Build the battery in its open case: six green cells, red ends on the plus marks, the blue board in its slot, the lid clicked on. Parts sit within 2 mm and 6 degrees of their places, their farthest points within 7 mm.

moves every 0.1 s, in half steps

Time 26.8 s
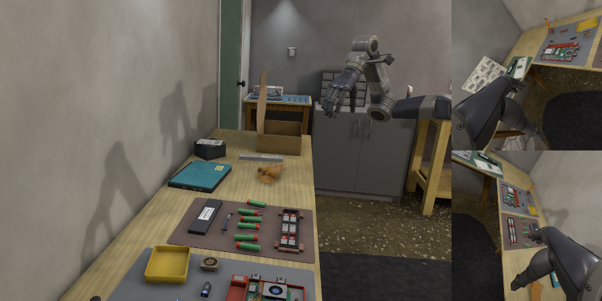C519 R597562540500600500427500432096t515488623i521606624m504606625r487607622l472604602e653568594 L637562419500600500573500568096t515512623i521394624m504394625r487393622l472396602e695565474

R504498499 L504498499
B502500499
B508501495
L502500500 B516503490
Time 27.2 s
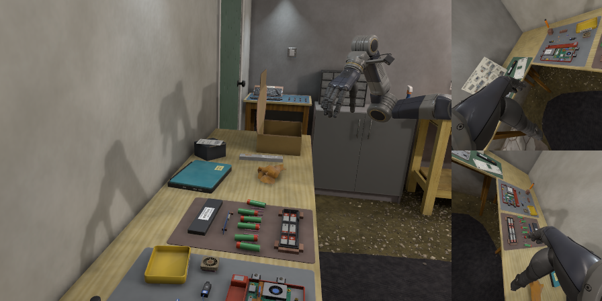C519 R596562541500600500426500433096t515488623i521606624m504606625r487607622l472604602e652568593 L635562419500600500574501567096t515512623i521394624m504394625r487393622l472396602e694565473

B525504485
R499500494 B532504481
B539505477
B545506474
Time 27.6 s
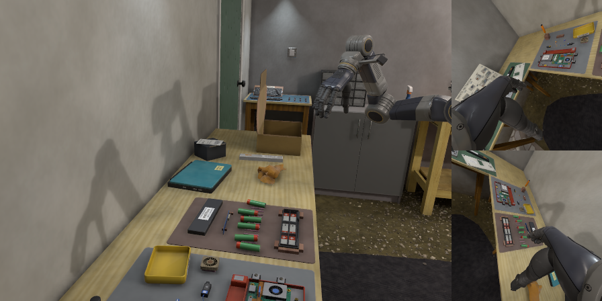C519 R588562538500600500422500437096t515488623i521606624m504606625r487607622l472604602e648568588 L619562414500600500578500563096t515512623i521394624m504394625r487393622l472396602e684565466

B550507471
B553507468
B556507466
B559507465
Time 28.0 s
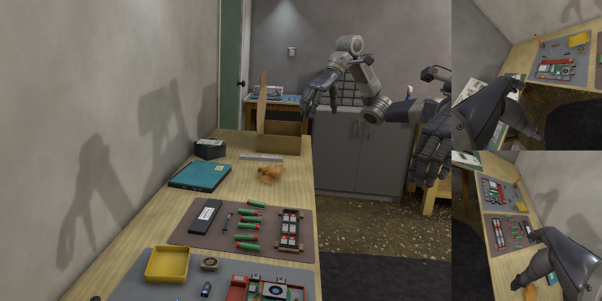C519 R578562535500600500417500444096t515488623i521606624m504606625r487607622l472604602e641568579 L598562409500600500583500556096t515512623i521394624m504394625r487393622l472396602e664565454

B560507464
B559507465
B557507466
B554507467
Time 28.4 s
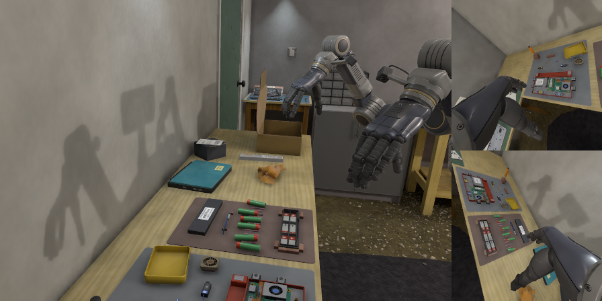C519 R562562534500600500411500455096t515488623i521606624m504606625r487607622l472604602e632568571 L567562406500600500589500545096t515512623i521394624m504394625r487393622l472396602e642565444

B551506469
B546506472
B541506476
B534505480
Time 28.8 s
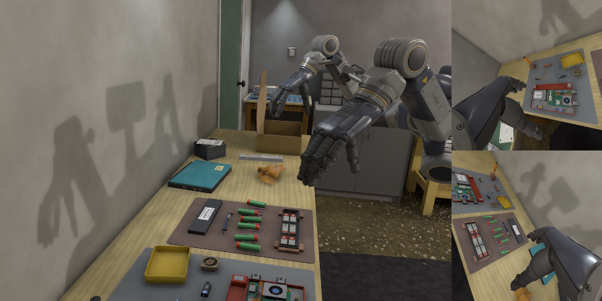C519 R552562534500600500407500462096t515488623i521606624m504606625r487607622l472604602e624568565 L547562406500600500593500538096t515512623i521394624m504394625r487393622l472396602e623565438

B527503484
B519502488
B511502493
hold
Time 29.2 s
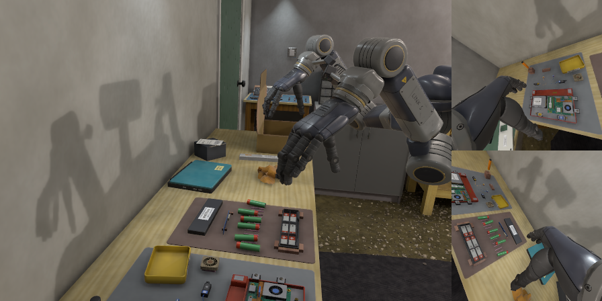C519 R548563535500600500406500465096t515488623i521606624m504606625r487607622l472604602e621568562 L539562407500600500594500535096t515512623i521394624m504394625r487393622l472396602e615565436

hold
hold
hold
hold
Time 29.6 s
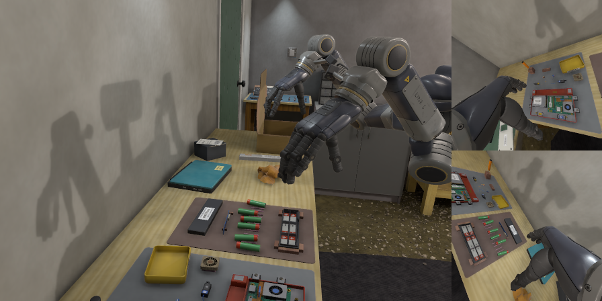C519 R549562534500600500406500465096t515488623i521606624m504606625r487607622l472604602e621568562 L540562407500600500594500535096t515512623i521394624m504394625r487393622l472396602e615565435

hold
hold
hold
hold
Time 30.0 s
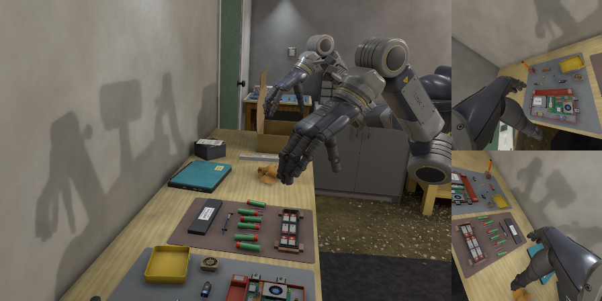C519 R549562534500600500406500465096t515488623i521606624m504606625r487607622l472604602e621568562 L539562407500600500594500535096t515512623i521394624m504394625r487393622l472396602e615565435

hold
Ri501500500r500487501l500497502
Ri502500500m501500500r500460494l502476507 L502500498
Rm502500500r502439468l506444494
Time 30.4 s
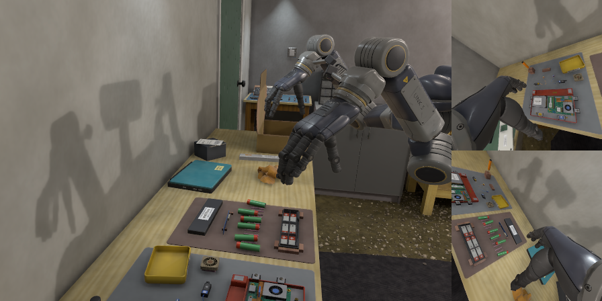C519 R549562534500600500406500465096t515488623i522605624m504606625r487580620l473590608e621568562 L539562407500600500594500535096t515512623i521394624m504394625r487393622l472396602e614565435

Ri502500500m502500500r503448450l507438465
Rr502474452l505460454
Rr501494473l502489463
Rl500500487
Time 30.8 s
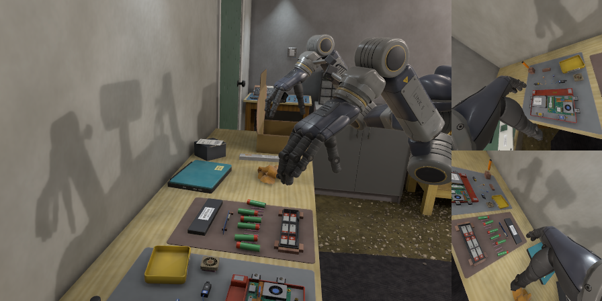C519 R549562534500600500406500465096t515488623i524605624m506606625r490540568l479538563e621568562 L539562407500600500594500535096t515512623i521394624m504394625r487393622l472396602e614565435

Rt500501501i500497501m500498500r500500497l500501494
R498508492t500510501i500487501m500490500
R493522485500498500500t500511501i500485501m500488500
R482544475500486500500t500515501i500488500m500488500
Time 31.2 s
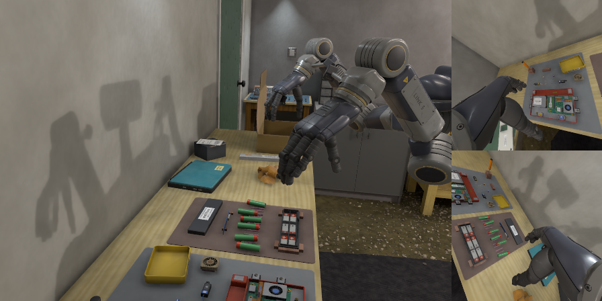C519 R548565533500600500406500465085t515496624i524594626m506598625r490540566l478539560e620570562 L539562407500600500594500535096t515512623i521394624m504394625r487393622l472396602e614565435

R474566465500472500500t500513500i500490499m500488500
R468582458500462500500t500513500i500489500m500488500
R467586454500454500500t500513500i500488500m500488500e478550476
R467586452500450502500t500512500i500488500m500488500e476544475
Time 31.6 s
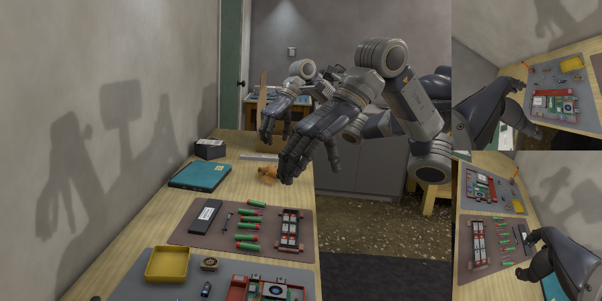C519 R540584523501600500423501437053t515513624i524579625m506582625r490540566l478539560e615580557 L539562407500600500594500535096t515512623i521394624m504394625r487393622l472396602e614565435

R467588452500450502500t500510500i500488500m500488500e471542472
R465588453500452502500t500509500i500488500m500488500e467536471
R465586453498452502500t500509500i500495500m500489500e462528470
R465588455500450500500t500508500i500495500m500495500e457522467
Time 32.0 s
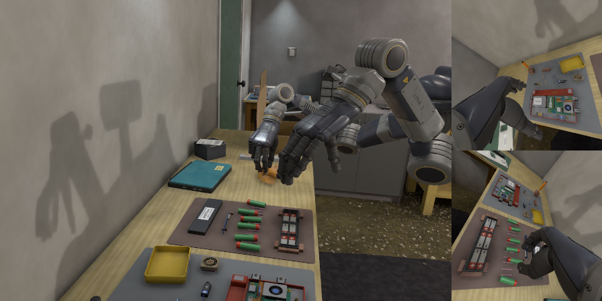C519 R531604513500600500451500413028t515524624i524567625m506568626r490540566l478539560e608588551 L539562407500600500594500535096t515512623i521394624m504394625r487393622l472396602e614565435

R465588455500450500500t500503500i500498500m500496500e453516464
R467584454500454502500t500499500i500499500m500499500e453512464
R470580458500460502500t500506499i499496499m500495499r500500499l501500499e457510463
R476566468500474502500t500501500i500499500m500499500r501500500l501500500e469508470
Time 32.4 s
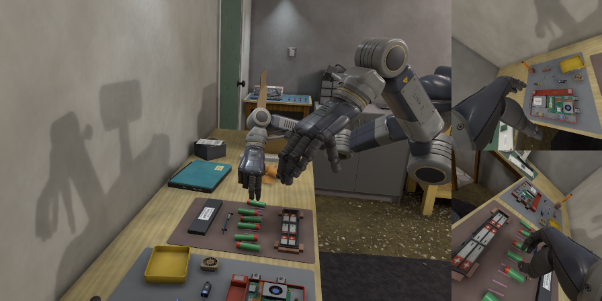C519 R524623504501600500482500402021t515528624i523564625m506564625r490540566l479539559e598591543 L539562407500600500594500535096t515512623i521394624m504394625r487393622l472396602e615565435

R487546480500488502500t500507499i500497500m500497499r500500499l501500499
R496522491t500499500i500502500m500502500r500500501l500500501
R501506496
Ri500502500
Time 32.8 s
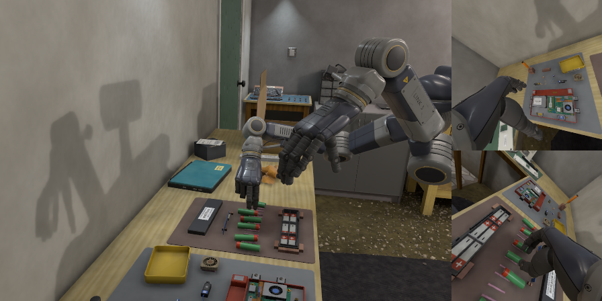C519 R522628502500600500484500401020t515529624i523565625m506565625r490540566l479539560e596592541 L539562407500600500594500535096t515512623i521394624m504394625r487393622l472396602e615565435

hold
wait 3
R506496499
hold
R504496499
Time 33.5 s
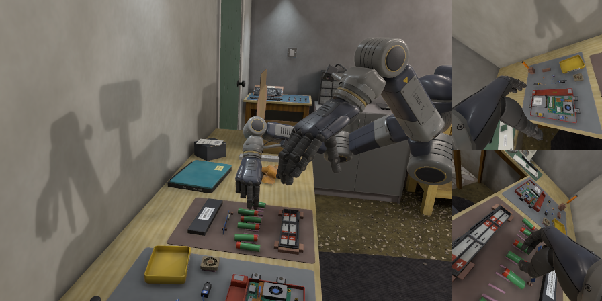C519 R523627502500600500484500401022t515528624i524565625m506566625r490540566l479539560e597593541 L539562407500600500594500535096t515512623i521394624m504394625r487393622l472396602e615565435

hold
hold
R497514497
R495532495
R497542495
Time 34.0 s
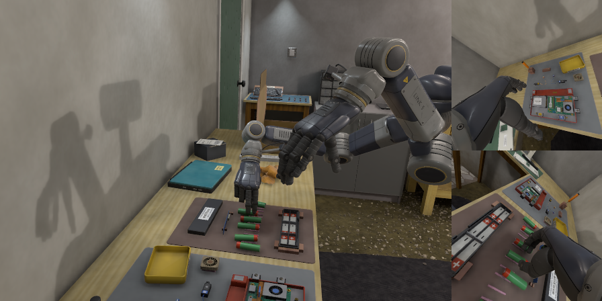C519 R522632501500600500484500401022t515528624i524565625m506566625r490540566l479539560e596594540 L539562407500600500594500535096t515512623i521394624m504394625r487393622l472396602e615565435

R502540498500502500500
R504536499
R504526499
R502514500
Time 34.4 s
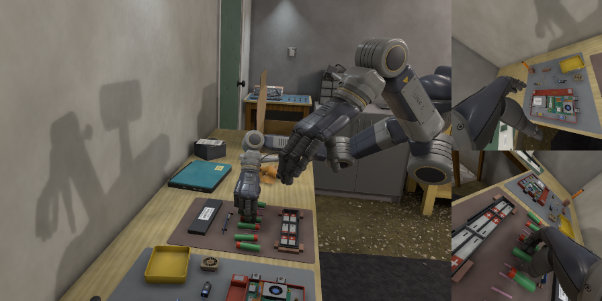C519 R522639501500600500483500401022t515528624i524565625m506566625r490540566l479539560e597597538 L539562407500600500594500535096t515512623i521394624m504394625r487393622l472396602e615565435

R502504500
hold
hold
Rt500504500i500496500m501497500
Ri500495500m500496500
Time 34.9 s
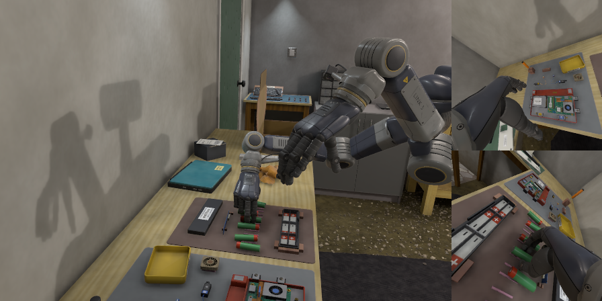C519 R522639502500600500483500401019t515530624i524564625m506564625r490540566l479539560e597597538 L539562407500600500594500535096t515512623i521394624m504394625r487393622l472396602e615565435

Rt500504500
Rt500504500m500496500
Rt500501500m501500500
Rt500505498i499497499m500498499r500500498l500500498
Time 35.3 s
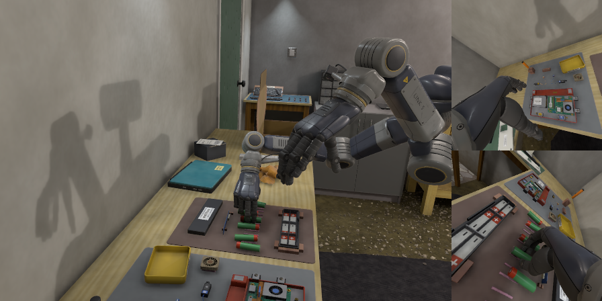C519 R522639501500600500483500401016t515531625i524562626m507562625r490540566l479539560e597597538 L539562407500600500594500535096t515512623i521394624m504394625r487393622l472396602e615565435

Rt501510497i499495498m500497498r500500497l501500497
Rt501511497i499494498m499495498
Rr500500497l501501497
Rr500500497
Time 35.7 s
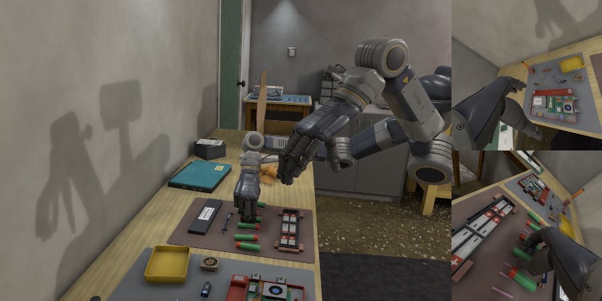C519 R522639501500600500483500401014t515533624i523561625m506561625r490540563l479539557e597597538 L539562407500600500594500535096t515512623i521394624m504394625r487393622l472396602e615565435

Rl501500498
Rr500500497l500500498
hold
R502496498r500500497l500500498
R502482498
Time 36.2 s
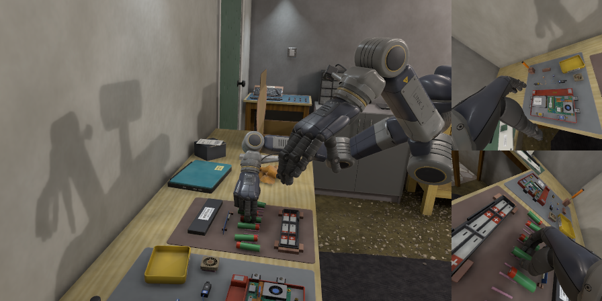C519 R521639501500600500483500401014t515533624i523561625m506561625r490540559l479540554e597597538 L539562407500600500594500535096t515512623i521394624m504394625r487393622l472396602e615565435

R504468499500502500500r500501498l500501498
R517456502500520500500e523498519
R530454505500542500500e551514527
R541466509500560500500r500501499l500501499e570532521
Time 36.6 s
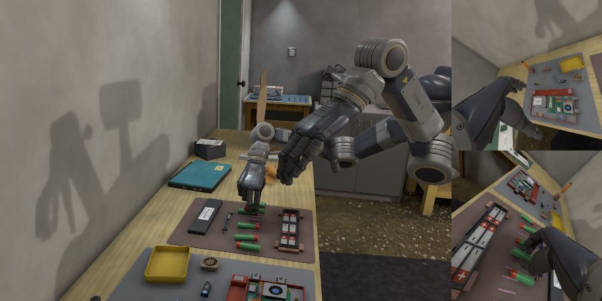C519 R524631502500600500468500405014t515533624i523561625m506561625r490541558l478541552e603598541 L539562407500600500594500535096t515512623i521394624m504394625r487393622l472396602e615565435

R545482508500568500500e578542511
R545492506500572500500
R545496506500574500500r499501499
R545498506500574500500
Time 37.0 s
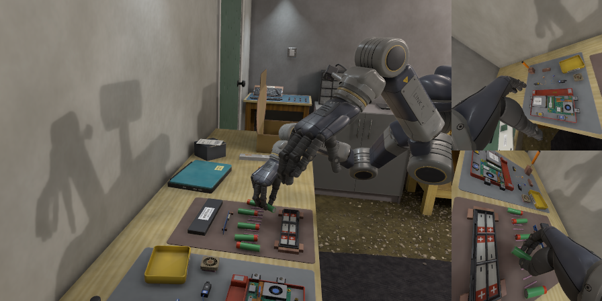C519 R535629505500600500420500441014t515533624i523561625m506561625r490542557l478541551e620608541 L539562407500600500594500535096t515512623i521394624m504394625r487393622l472396602e614565435

R545498508500572500500
R545498508500572500500
R545498508500572498500e540538458
R545502508500570498500
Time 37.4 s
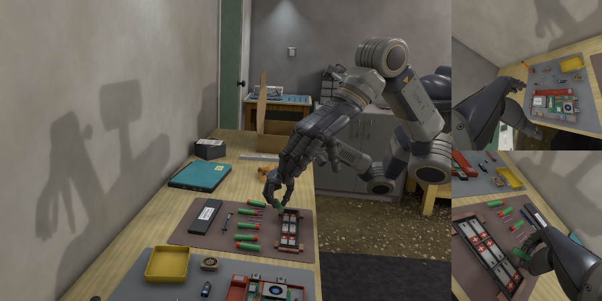C519 R544629507500600499400500491014t515533624i523561625m506561625r490542556l478541551e632618532 L539562407500600500594500535096t515512623i521394624m504394625r487393622l472396602e614565435

R541506509500566500500e524544427
R532512507502546500500e519542422
R523516503502524498500e515526439
R513510501
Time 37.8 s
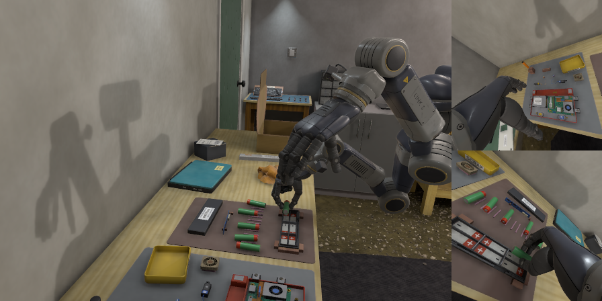C519 R550632508500600499402500521014t515533624i523561625m506561625r490542556l478541551e637626517 L539562406500600500594500535096t515512623i521394624m504394625r487393622l472396602e614565435

R506504501
hold
hold
hold
hold
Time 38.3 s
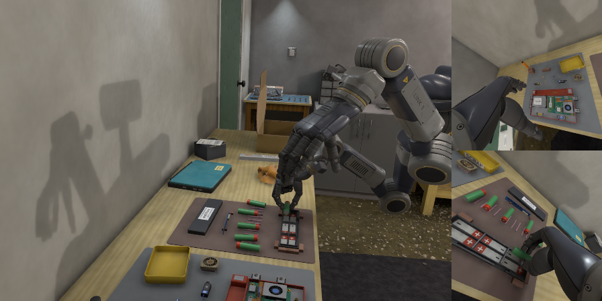C519 R550632508500600500402500520014t515533624i523561625m506561625r490542556l478541551e638626516 L539562407500600500594500535096t515512623i521394624m504394625r487393622l472396602e615565435

hold
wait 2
R502508498500498500500
R501516496e507510470
R502522498500498500500t500510497r500501499e511514457
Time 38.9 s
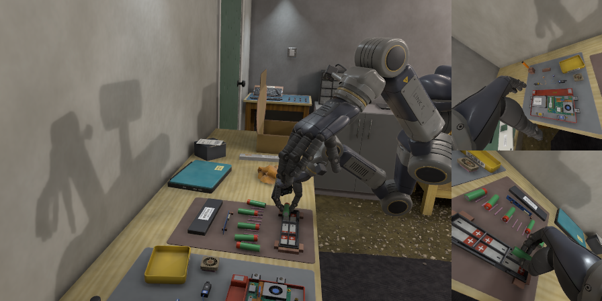C519 R550634508500600500402500519014t515533624i523561625m506561625r490542556l478541551e639627513 L539562407500600500594500535096t515512623i521394624m504394625r487393622l472396602e615565435

R502524498e511512457
R502514500e506508474
Re502504491
hold
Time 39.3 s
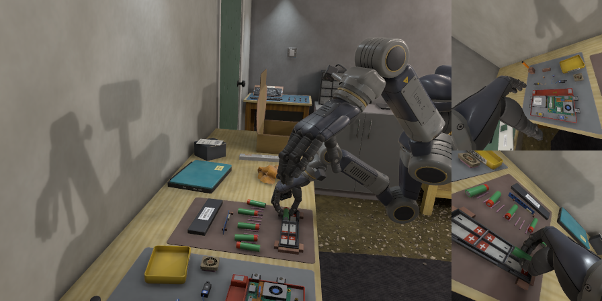C519 R550637508500600500402500519014t515533624i523561625m506561625r490543556l478541551e640629507 L539562406500600500594500535096t515512623i521394624m504394625r487393622l472396602e615565435

hold
Rt500505498i500497499m500498499
R504496499t500501500i500500501m500499500
R506484499t500499500i500502500m500502500e493502495
R510474498500502502500t500497500i500503500m500503500e488502494
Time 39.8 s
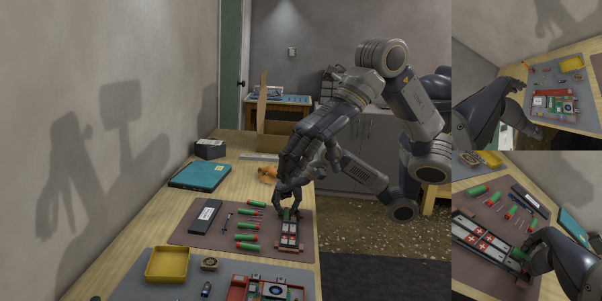C519 R550636508500600500402500519014t515532624i524562626m506562625r490543556l478541551e639629506 L539562407500600500594500535096t515512623i521394624m504394625r487393622l472396602e615565435

R518476496r500500501l500500501e495502489
R524484497500502500500r500498504e501504479
R519496496t500498500i500501500m500501500r500499504l501498505e505504470
R515506494i500501500r500498507l500499503e508504465
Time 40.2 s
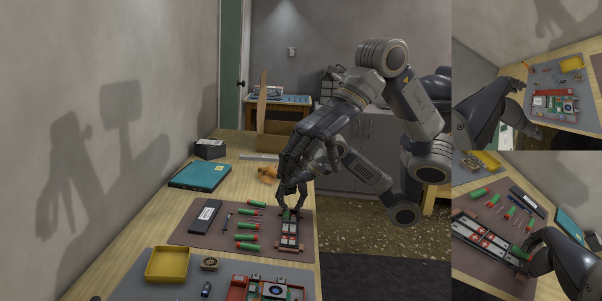C519 R554633507500600499402500520020t514529624i524564625m506565625r490541559l478541553e640630501 L539562407500600500594500535096t515512623i521394624m504394625r487393622l472396602e614565435

R510516498r500499505l501498506e512504454
R508524498r500500503
R506518499r500500502l501499504
Rm500501501r500500502
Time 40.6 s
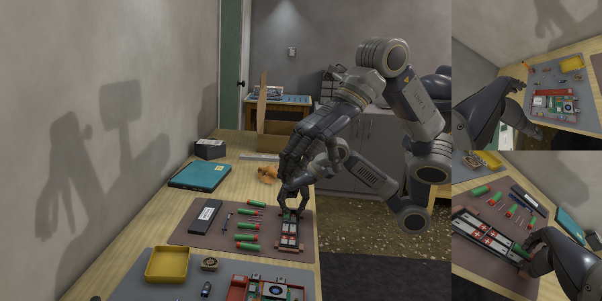C519 R555635507498600500402498520022t514528624i524565625m506565625r490541564l479539559e642631493 L540562406500600500594500535096t515512623i521394624m504394625r487393622l472396602e615565435

hold
hold
R502498500
R498484502501498496500i500501501
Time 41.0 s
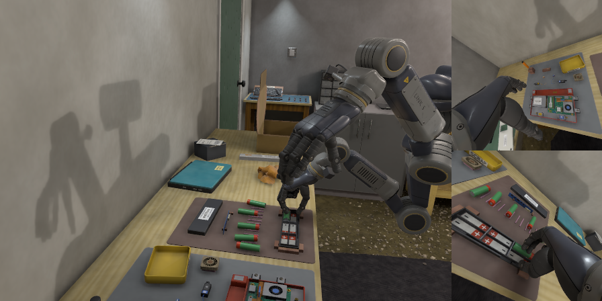C519 R555635507499600500402499520022t514528624i524565625m506565625r490541565l479539560e642631494 L539562406500600500594500535096t515512623i521394624m504394625r487393622l472396602e615565435

R481474515502478498500
R465472528500454500500
R457480538498438500500
R454490539498430500500
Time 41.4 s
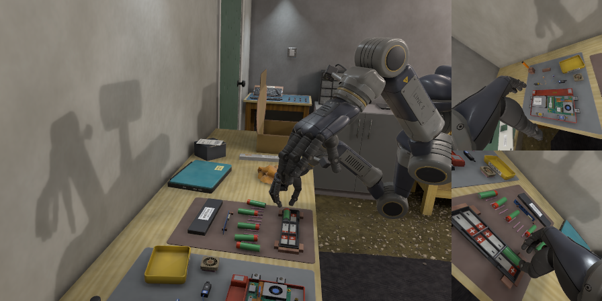C519 R549631511500600500400500497022t514528624i524566626m506565626r490541565l479539560e634627515 L539562407500600500594500535096t515512623i521394624m504394625r487393622l472396602e615565435

R454494539500426500500r500500501
R453496537500426502500
R455498537498426502500
R455500537498428502500
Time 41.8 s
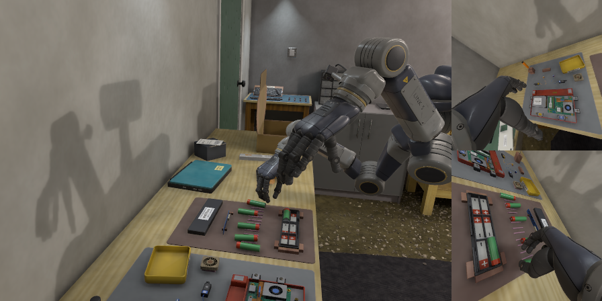C519 R537630521501600500421501439022t514528624i524566626m506565626r490540566l479539560e623615533 L539562407500600500594500535096t515512623i521394624m504394625r487393622l472396602e615565435

R457504536500430502500
R461512534500438502500
R474518522500458500500
R488522511500480500500
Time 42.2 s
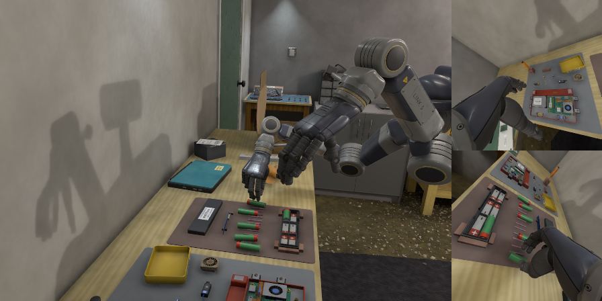C519 R529633528501600500454500411022t514528624i524566626m506565626r490540566l479539560e609603540 L539562407500600500594500535096t515512623i521394624m504394625r487393622l472396602e615565435

R499514504500492502500
hold
hold
hold
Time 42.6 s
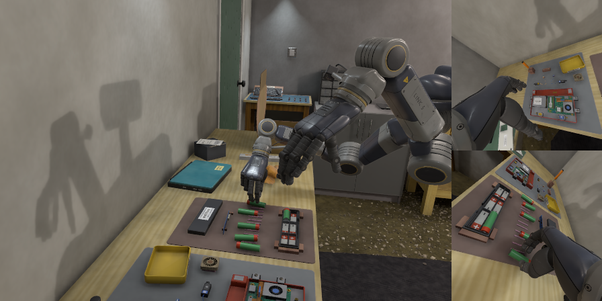C519 R528635529500600500458500409022t514528624i524566626m506565626r490540566l479539560e608603540 L540562407500600500594500535096t515512623i521394624m504394625r487393622l472396602e615565435

R502508500500502500500
R502518500
R502522500
R502520500
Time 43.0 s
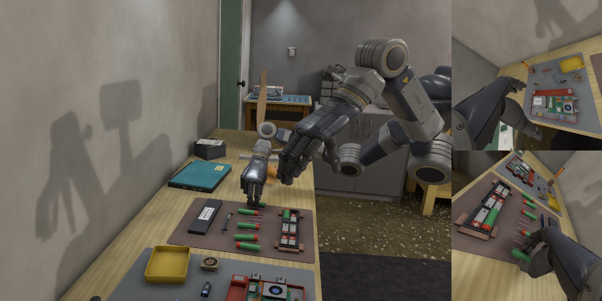C519 R528638529500600500457500410022t514528624i524566626m506565626r490540566l479539560e609604539 L539562407500600500594500535096t515512623i521394624m504394625r487393622l472396602e615565435

hold
hold
hold
Rt501504501i500493500m500495500
hold
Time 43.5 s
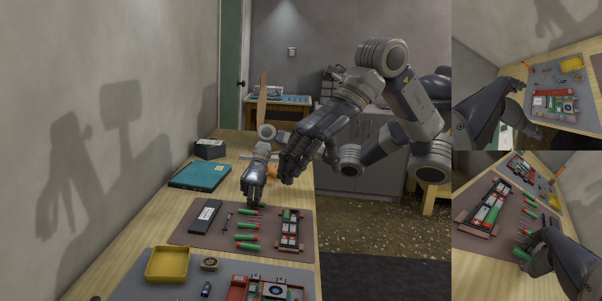C519 R528640529500600500457500410021t514529624i524565626m506565626r490540566l479539560e609604539 L539562407500600500594500535096t515512623i521394624m504394625r487393622l472396602e615565435

Ri500493499m500494499
R504502499t500501500i500496499m500499500
Rt500506498i499494498m500498499r500500499
Rt501510497i499493498m500496498r500500497l500500498
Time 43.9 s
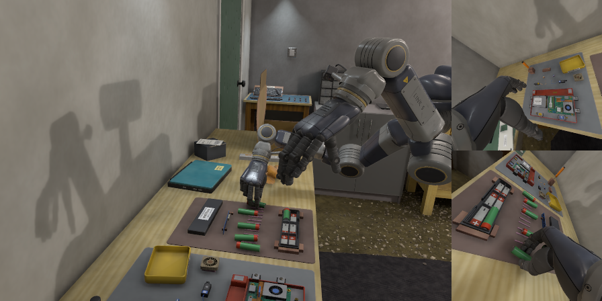C519 R528640528500600499457499410016t515531625i524562626m506561626r490540566l479539560e609604539 L539562406500600500594500535096t515512623i521394624m504394625r487393622l472396602e615565435

Rt501512496i498491497m500494497l501500497
Rr500500497
Rr500500497l501501497
Ri499491497r500500497
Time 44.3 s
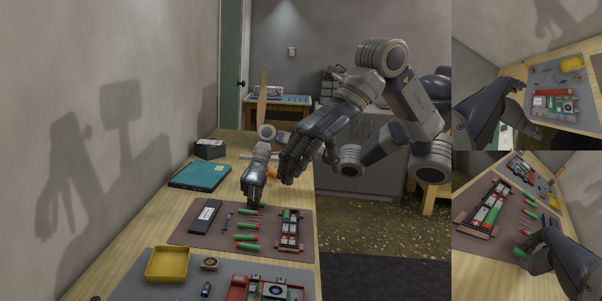C519 R528640528500600499457499410014t515533624i524562626m506561625r490540563l479539556e609605539 L539562406500600500594500535096t515512623i521394624m504394625r487393622l472396602e615565435

Rr500500497l500500498
Rr500500497l500500498
hold
R505492503r500501497l500501498
R505476503
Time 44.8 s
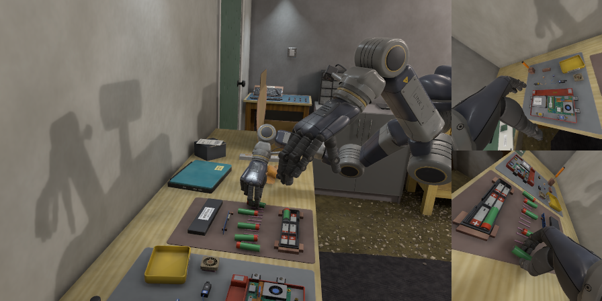C519 R528640528500600499457499410014t515533624i524562626m506561625r490540559l479540554e609604539 L539562406500600500594500535096t515512623i521394624m504394625r487393622l472396602e615565435

R511460495500512502500e512498509
R526450480499530504500i499493498r500501499l500501499
R544458467497550507500
R553476461496566509500
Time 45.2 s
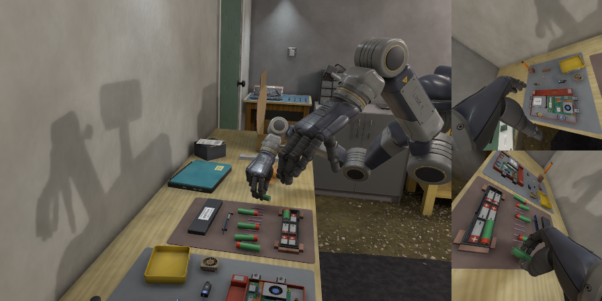C519 R533631526497600499439497421014t515532624i524560626m506561625r490542557l478541552e617610538 L539562407500600500594500535096t515512623i521394624m504394625r487393622l472396602e615565435

R554490459494572510500r499501499l500501499
R554496457494574510500
R554498457496574509500
R554498457496574509500
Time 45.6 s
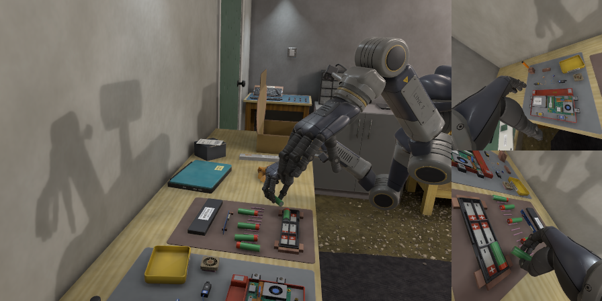C519 R544630517489599499407489466014t515532624i524560626m506561625r490542556l478542551e635626517 L539562407500600500594500535096t515512623i521394624m504394625r487393622l472396602e614565435

R552498457496572511500
R548500460496568509500
R543506465497554507500e547494354
R533514476498530502500e540486398
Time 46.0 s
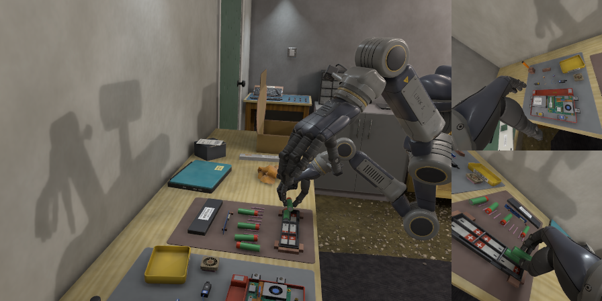C519 R554630509482598503403481515014t515532624i524560626m506561625r489543556l478542551e646630481 L539562406500600500594500535096t515512623i521394624m504394625r487393622l472396602e614565435

R524518486500512500500e530486444
hold
hold
hold
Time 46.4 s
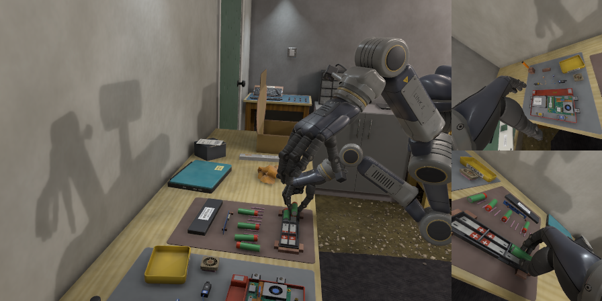C519 R556633507482598504404481520014t515532624i524560626m506561625r489543556l478542551e650628473 L539562407500600500594500535096t515512623i521394624m504394625r487393622l472396602e615565435

R502500498500500500500
hold
hold
R503504497
